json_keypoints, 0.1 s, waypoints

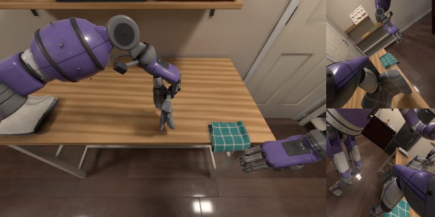R 267 -291 898, 0 1 -100, 1 100 1, 77, tips 15 1 124, 21 93 125, 4 93 125, -12 93 122. L 468 -11 992, 0 0 -100, 1 100 0, 0, tips 14 -41 123, 16 -56 126, 3 -53 124, -12 -49 121. Base. Head 0 52. Camera 158 0 1318, 62 0 -78, 0 -100 0
{"right": {"points": [267.5, -292.9, 1018.2, 266.7, -339.7, 897.6, 268.1, -243.1, 898.8], "thumb": [15.2, 1.0, 124.1], "index": [21.1, 92.6, 125.5], "middle": [4.3, 92.5, 125.0], "ring": [-12.4, 93.0, 121.7]}, "left": {"points": [468.1, -11.0, 1112.0, 468.0, -1.5, 992.0, 467.9, -21.5, 992.0], "thumb": [14.0, -40.7, 122.8], "index": [16.4, -56.1, 125.7], "middle": [3.4, -53.5, 124.1], "ring": [-12.2, -48.7, 121.1]}, "base": [0.0, 0.0, 0.000], "head": [0.001, 0.899]}

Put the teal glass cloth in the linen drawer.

{"right": {"points": [269.2, -294.6, 1015.1, 263.3, -337.2, 893.3, 277.9, -242.8, 897.1], "thumb": [14.9, 0.8, 123.9], "index": [21.1, 92.8, 124.8], "middle": [4.3, 91.7, 125.0], "ring": [-12.3, 92.9, 121.7]}, "left": {"points": [468.5, -11.4, 1112.2, 467.8, -1.5, 992.1, 468.0, -21.5, 992.2], "thumb": [18.0, -64.7, 111.7], "index": [19.3, -37.6, 118.1], "middle": [4.7, -48.6, 121.2], "ring": [-12.2, -48.6, 121.1]}, "base": [0.7, 0.1, 0.000], "head": [-0.008, 0.896]}
